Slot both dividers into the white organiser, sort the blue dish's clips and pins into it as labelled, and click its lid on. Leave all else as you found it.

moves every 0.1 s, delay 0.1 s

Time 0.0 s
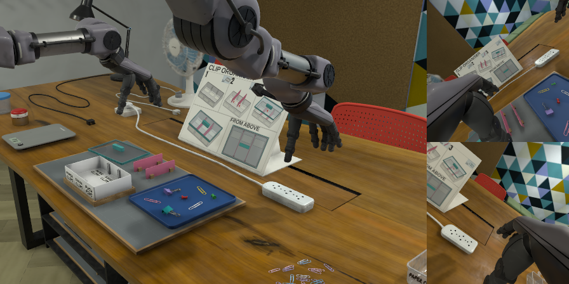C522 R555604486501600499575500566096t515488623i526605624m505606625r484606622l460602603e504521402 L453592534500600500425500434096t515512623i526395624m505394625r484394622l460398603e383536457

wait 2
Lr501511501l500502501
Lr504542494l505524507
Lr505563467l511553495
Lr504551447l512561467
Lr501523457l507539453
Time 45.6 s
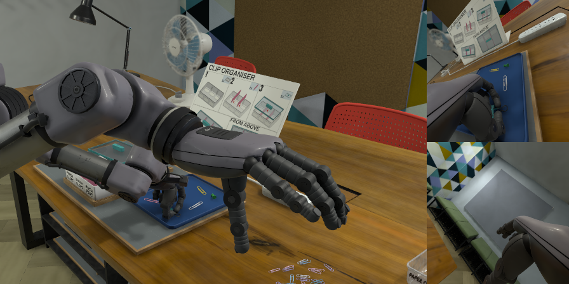C522 R522569350545582466578445469096t515488623i526605624m505606625r484606622l460602603e403568361 L478649490500600500473500404001t515466608i522444609m505456574r489460566l473462560e394574464

Lr500500497l500500497
L500497500m500500497
L500493500t501496499i500503499m500500497r500500497l500500498
L500491500m500500497r500500497l500500498
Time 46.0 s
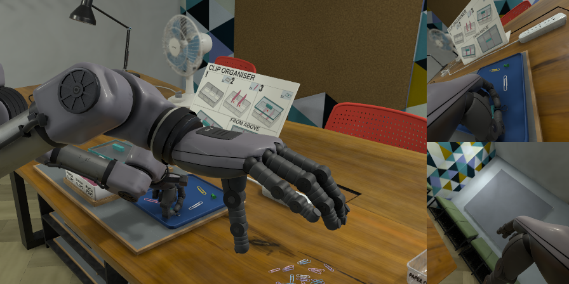C522 R522569350545583466578445469096t515488623i526605624m505606625r484606622l460602603e403568361 L478648490500600500473500404000t516465607i522445609m505456571r489460563l473462557e394574464

L501490500m500500497
L501490500t500496499i499504498r500499498l500499498
L500490500
L500493500
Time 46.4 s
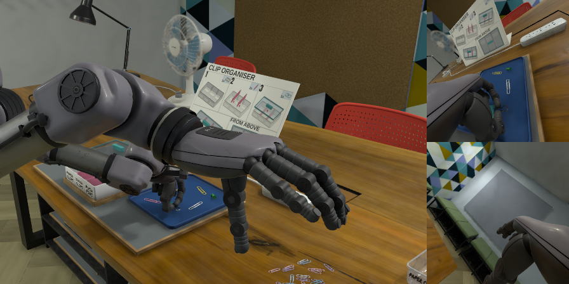C522 R522569350545583466578445469096t515488623i526605624m505606625r484606622l460602603e403568361 L478644490500600500473500404000t515465608i522445609m505456567r488459560l473462554e392574464

hold
hold
L496493502501501500500
L491485506501503500500
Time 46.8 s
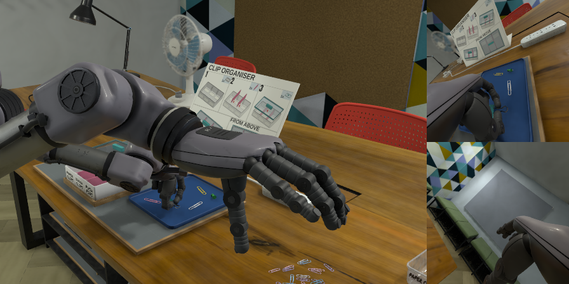C522 R522569350545582466578445469096t515488623i526605624m505606625r484606622l460602603e403568361 L478642491500600500473500404000t515465608i522445609m505456567r488459559l473461554e392575463

L481484513502505499500
L471485521503507499500
L463487526504510499500
L460489529505513498500
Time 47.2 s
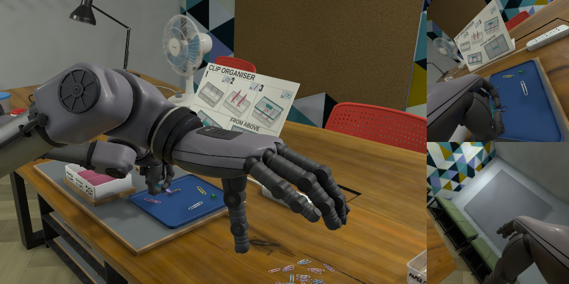C522 R522569350545583466578445469096t515488623i526605624m505606625r484606622l460602603e403568361 L468635497501600503464504407000t515465608i522445609m505456567r488459559l473461554e380578466

L457491531506515497500
L457492531506515496500
L457494531506515496500
L456495531506515496500
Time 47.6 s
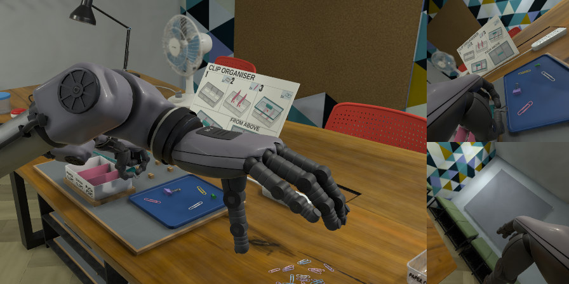C522 R522569350545583466578445469096t515488623i526605624m505606625r484606622l460602603e403568361 L452632509507599510447512416000t515465608i522445609m505456567r488459559l473461554e354579477

L456497531505514496500
L458500530504513496500
L464506526503510497500
L472513521502507498500
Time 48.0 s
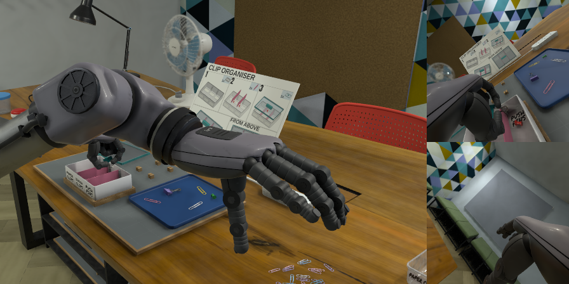C522 R522569350545583466578445469096t515488623i526605624m505606625r484606622l460602603e403568361 L433630523515598516432522430000t515465608i522445609m505456567r488459559l473461554e330568497

L484520512
L495524504
L500522499
L501516499
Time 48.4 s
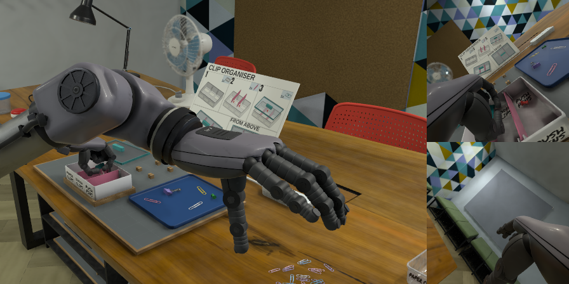C522 R522569350545583466578445469096t515488623i526605624m505606625r484606622l460602603e403568361 L426639529518597516428524435000t515465608i522445609m505456567r488459559l473461554e325563504

L500508500
hold
L500500500
hold
Li500503499
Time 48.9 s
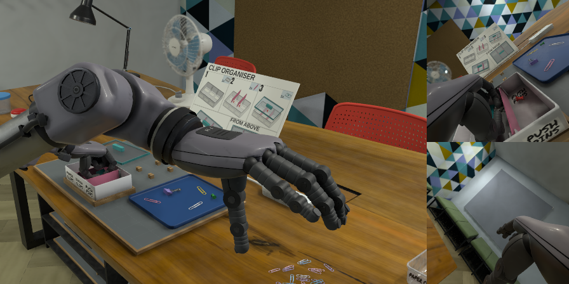C522 R522569350545583466578445469096t515488623i526605624m505606625r484606622l460602603e403568361 L426642529518597516428524435000t515465608i522445609m505456567r488459559l473461554e327565503

Lt501499500i500501500
L500501500t500501500i500499500
hold
L500499500t500501500i500498500
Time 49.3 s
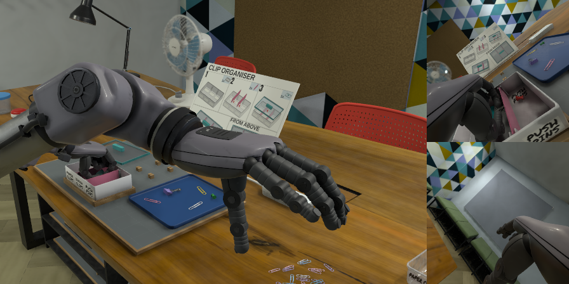C522 R522569350545583466578445469096t515488623i526605624m505606625r484606622l460602603e403568361 L425643529518597516428524435000t515465608i522445609m505456567r488459559l473461554e327565503

L500498500t500503500i500496500m500500501r500500501l500500501
L500497500t500506500i500493500m500500504r500501504l500501503
L500491500i501493500m500500505r500501505l500501504
L501483500t500503500m500500505r500501504l500501504
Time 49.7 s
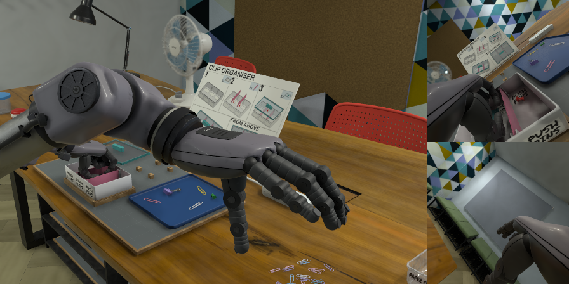C522 R522569350545583466578445469096t515488623i526605624m505606625r484606622l460602603e403568361 L425641529518597516428524435007t515469608i522440609m505457570r489459562l473462556e326565503

L506476499499501500500r500500503
L514475497499502501500t501500500m500500502r500500502
L530484494499504502500l500500501
L544495491498506502500
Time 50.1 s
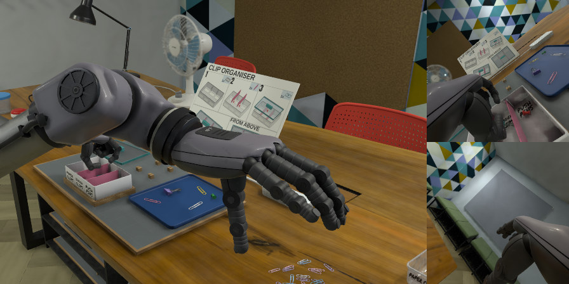C522 R522569350545583466578445469096t515488623i526605624m505606625r484606622l460602603e403568361 L430632528517597515426523437010t515471608i522436609m505457574r489460566l473462559e325563505

L549502490498507503500
L551505490498508504500
L550506490497508504500
L548506490497509504500
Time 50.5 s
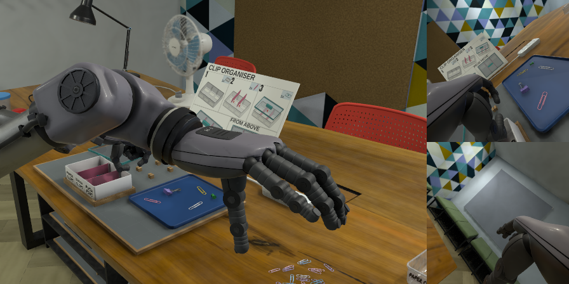C522 R522569350545582466577445469096t515488623i526605624m505606625r484606622l460602603e403568361 L452633523514599509418517445010t516471608i522436609m505457574r489460566l473462560e342572501

L548507490497510504500
L550507490498510505500
L549507490498509505500
L548507490498508504500
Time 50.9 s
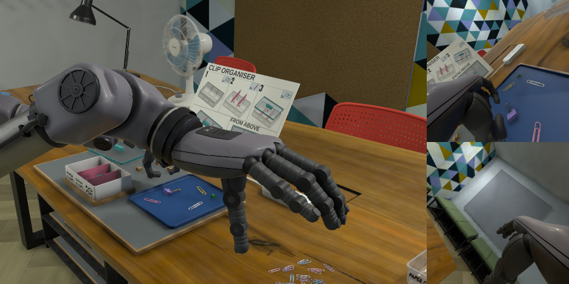C522 R522569350545582466577445469096t515488623i526605624m505606625r484606622l460602603e403568361 L473637519508600504410508457010t516471608i522436609m505457574r489460566l473462560e365577496

L545507491498507504500
L543506491499507503500
L537504492499506502500
L531504493499504502500
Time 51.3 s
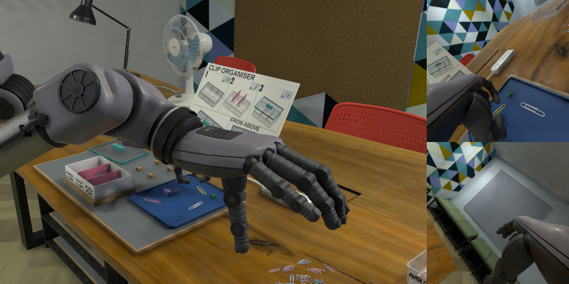C522 R522569350545582466577445469096t515488623i526605624m505606625r484606622l460602603e403568361 L490639515503600501406503466010t516471608i522436609m505457574r489460566l473462560e388575491

L525503495500502501500
L519502496500501501500
L510501498
hold
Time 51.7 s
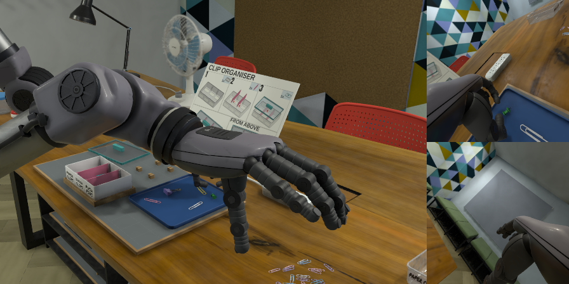C522 R522569350545582466577445469096t515488623i526605624m505606625r484606622l460602603e403568361 L502641512500600500405500470010t516471608i522436609m505457574r489460566l473462560e403570488

hold
hold
hold
L500506501
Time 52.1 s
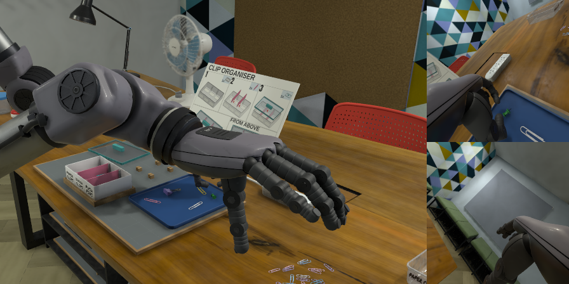C522 R522569350545583466578445469096t515488623i526605624m505606625r484606622l460602603e403568361 L502641512500600500405500470010t516471608i522436609m505457574r489460566l473462560e404569488

L499513501
L500516500
L500515500
L500512500
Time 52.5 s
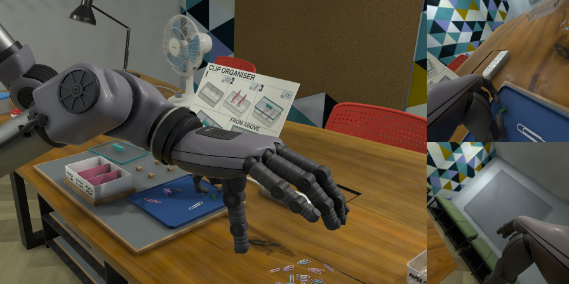C522 R522569350545582466578445469096t515488623i526605624m505606625r484606622l460602603e403568361 L502646512500600500405500470010t516471608i522436609m505457574r489460566l473462560e406568487

L500508500
hold
L500501500
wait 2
Lt500497500i500503500
Lt500495500i500504500
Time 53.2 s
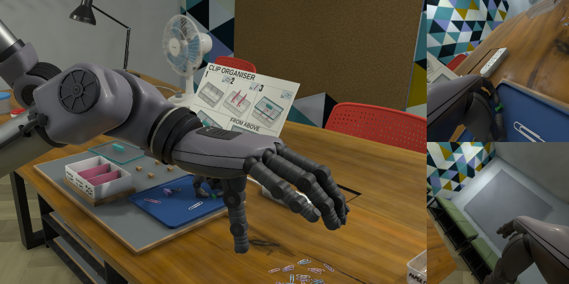C522 R522569350545583466578445469096t515488623i526605624m505606625r484606622l460602603e403568361 L502649513500600500405500470010t516471608i522436609m505457574r489460566l473462560e408567486

Li500504500
Li500504500
Lt500498500i500504500
Li500504500
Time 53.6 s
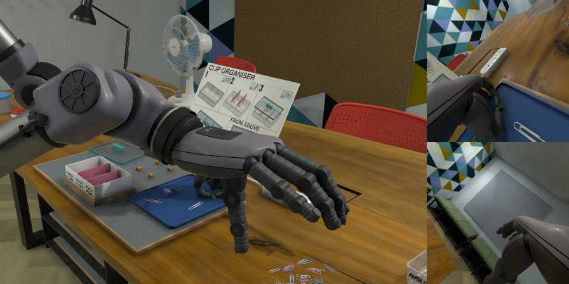C522 R522569350545583466578445469096t515488623i526605624m505606625r484606622l460602603e403568361 L502649513500600500405500470002t516466608i522441609m505457574r489460566l473462560e408567486

Lt500498500i500504500
Lt500500501i500502501
Lt500499499i500501499r500500499l500500499
Lt500497498i500502498m500500497r500500497l500500498
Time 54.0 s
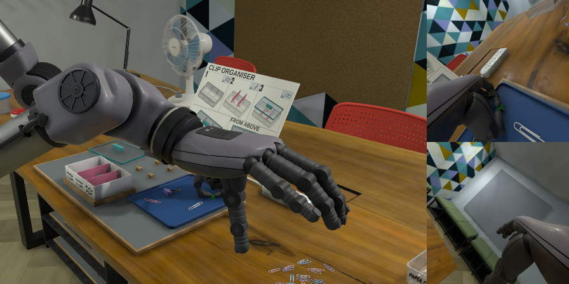C522 R522569350545582466578445469096t515488623i526605624m505606625r484606622l460602603e403568361 L503649513500600500405500470000t516465608i522445610m505457574r489460566l473462560e408567486

L499499500l500500497
L500494500t501496499i500504499m500500497r500500497
L500492500m500500497r500500497l500500498
L500491500i500504499m500500497l500500498
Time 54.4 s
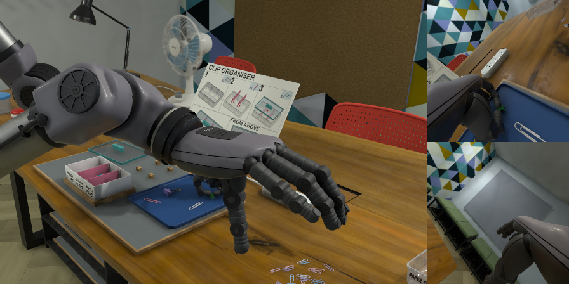C522 R522569350545583466578445469096t515488623i526605624m505606625r484606622l460602603e403568361 L502648513500600500405500470000t515464607i522445608m505456571r489460563l473462557e407568487

L500490500t501496499i500504498m500500497r500500497l500500498
L500489500i500504498m500500497l500500498
L500492500t500495498m500500497r500499497l500499498
Lm500500497l500499498
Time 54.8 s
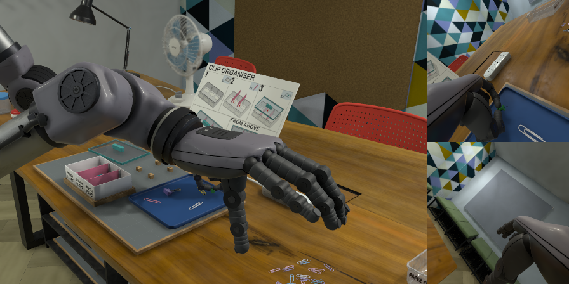C522 R522569350545583466578445469096t515488623i526605624m505606625r484606622l460602603e403568361 L502644512500600500405500470000t516464608i522446609m505456568r489460559l473462555e405569487

L500499501i499505497m500500497r500499498l500499498
hold
Lm500499498r500499498l500499499
hold
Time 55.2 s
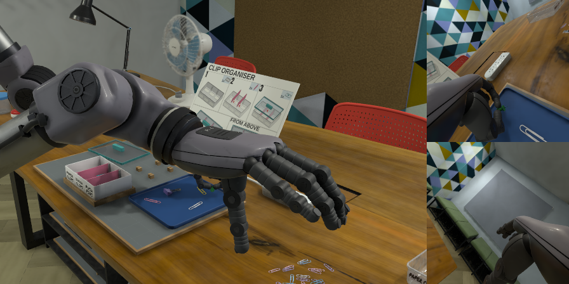C522 R522569350545583466578445469096t515488623i526605624m505606625r484606622l460602603e403568361 L502643513500600500405500470000t515463608i521446609m505456564r488458557l473461552e404569488

L499499500
L495494500501498500500
L487488501501496500500
L476487501502494500500
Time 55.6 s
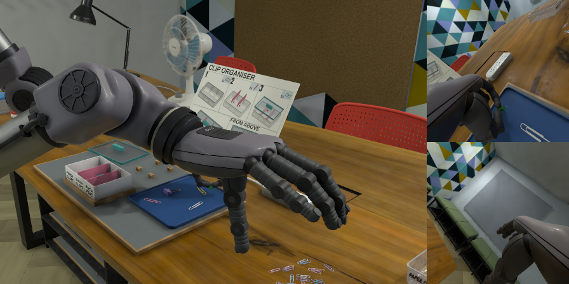C522 R522569350545583466578445469096t515488623i526605624m505606625r484606622l460602603e403568361 L501641513500600501405500468000t515463608i521446609m505455563r488458556l472460552e402570488

L465487503503491500500
L457489503503488499500
L453490503504486499500
L451492503505484501500
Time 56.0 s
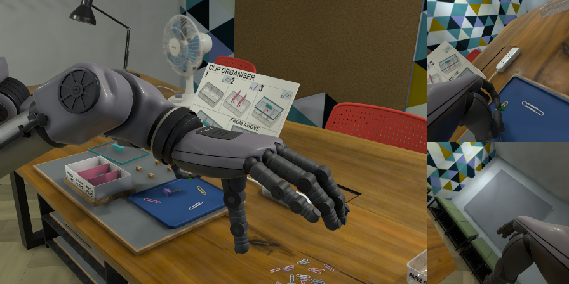C522 R522569350545583466578445469096t515488623i526605624m505606625r484606622l460602603e403568361 L485635514501600505411503454000t515463608i521446609m505455563r488458556l472460552e386576489

L452493503505482501500
L455494503505483501500
L453495503506483502500
L453497503506483502500
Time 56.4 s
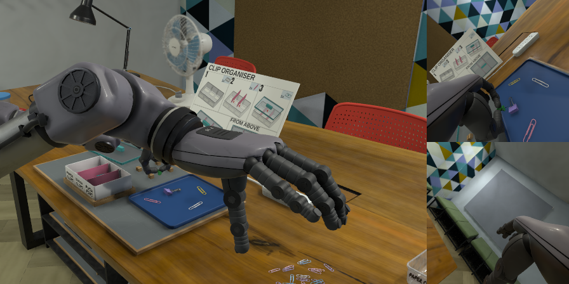C522 R522569350545583466578445469096t515488623i526605624m505606625r484606622l460602603e403568361 L464632516498599513425507434000t515463608i521446609m505455563r488458556l472460552e367579486

L451498503505483502500
L452499504504484502500
L453501504504486503500
L459507503504489503500
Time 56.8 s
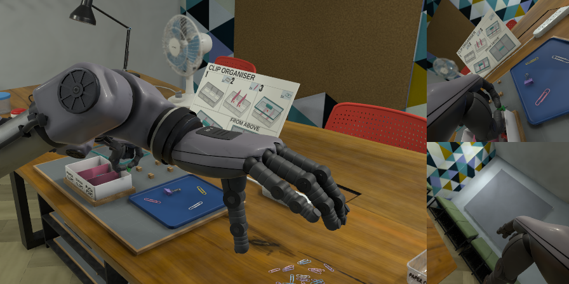C522 R522569350545583466578445469096t515488623i526605624m505606625r484606622l460602603e403568361 L442630518492598518444511418000t515463608i521446609m505455563r488458556l472460552e353578483

L468514502503492502500
L482520502
L494523501
L500520500
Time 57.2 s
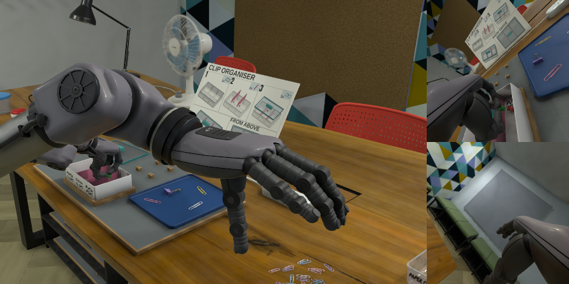C522 R522569350545583466578445469096t515488623i526605624m505606625r484606622l460602603e403568361 L431637519488597521452512413000t515463608i521446609m505455563r488458556l472460552e345577481

L501515499
L500508499
L500502500
hold
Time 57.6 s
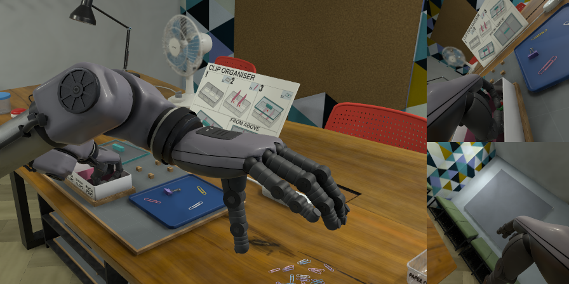C522 R522569350545583466578445469096t515488623i526605624m505606625r484606622l460602603e403568361 L431643519487597521451512413000t515463608i521446609m505455563r488458556l472460552e346577481

hold
L500501500t502496498i500504498l500499499
Lt501499499i500501499l500500499
Lt500501500i500499500l500501500
L500499500l500501501
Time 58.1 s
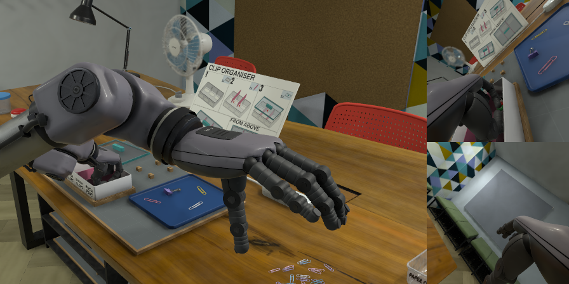C522 R522569350545583466578445469096t515488623i526605624m505606625r484606622l460602603e403568361 L431643519487597521451512413000t516464608i522446609m505455563r488458556l472460551e346577481

L500498500t499501500i500499500
L500497500t500502500i500498500
L500489500t500504500i501495500m500501504r500501504l500501503
L501481500t501507500i501492500m500502507r500502506l500501505
